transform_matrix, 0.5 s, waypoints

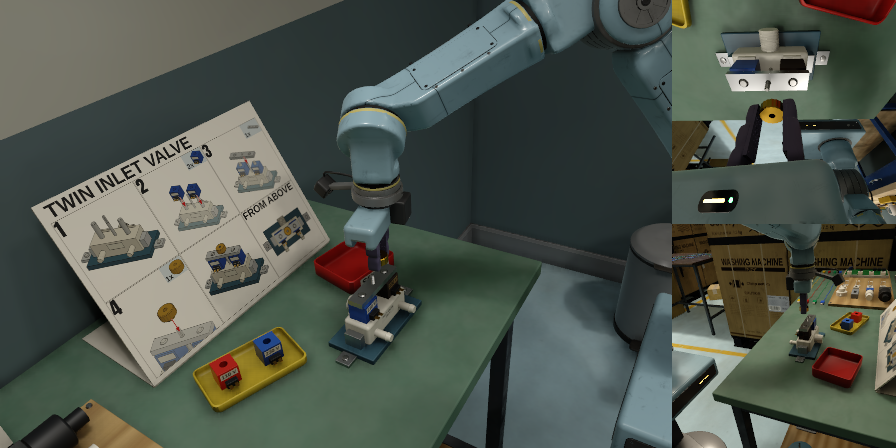R 521 250 132, 0 0 -100, 20 -98 0, 24. Base. Camera 160 803 603, 53 -66 -53, -82 -57 -11
matrix: 0.980 0.198 0.004 0.521 0.198 -0.980 0.004 0.250 0.004 -0.003 -1.000 0.132; gripper: 0.024
base: 0.000 0.000 0.000

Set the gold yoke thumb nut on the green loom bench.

matrix: 0.999 -0.047 -0.005 0.454 -0.047 -0.999 0.009 0.186 -0.005 -0.008 -1.000 0.118; gripper: 0.016
